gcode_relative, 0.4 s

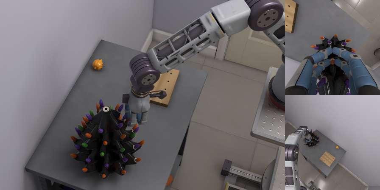R 782 404 220, 8 4 -100, -55 83 -1, 0, tips 18 -7 146, 18 7 146, -18 12 147, -18 -13 147. Camera 486 1271 1545, 18 -58 -79, -93 -35 4

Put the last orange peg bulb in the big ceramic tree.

G91 G1 X0.7 Y0.6 Z-2.0
